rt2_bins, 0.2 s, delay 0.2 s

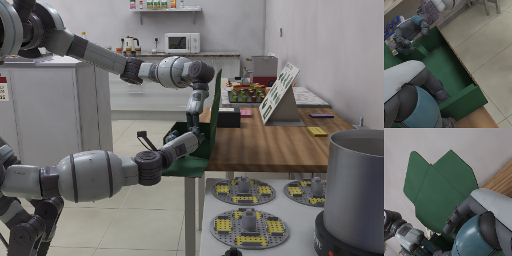R 700 -94 135, -9 100 -1, 98 9 20, 36, tips 29 33 153, 30 90 154, 7 90 154. L 732 119 88, 2 15 -99, 10 98 15, 8, tips 21 -45 152, 29 -73 153, 6 -74 153. Base. Camera 798 -1400 492, -5 97 -25, 100 5 -1

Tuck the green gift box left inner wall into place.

0 128 128 128 128 128 128 162 128 128 128 128 128 128 128 128 128 128 128 128 128 128 128 222 128 134 129 128 124 128 128 124 128 128 128 128
